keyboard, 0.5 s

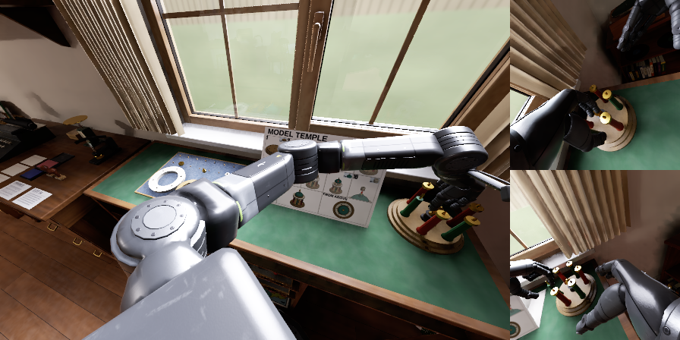R 603 386 116, -47 60 65, 83 4 56, 96, tips 15 -12 123, 21 106 124, 4 106 125, -13 107 122, -28 104 102. L 496 414 276, 3 100 -2, -98 2 -17, 38, tips 15 -20 125, 24 -73 125, 6 -73 125, -10 -40 62, -22 -41 55. Base. Head 54 41. Camera 584, -4 68 73, 100 5 0

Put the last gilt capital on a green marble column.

L> a14 r7 w5 ring 0 0 2 little 1 1 4
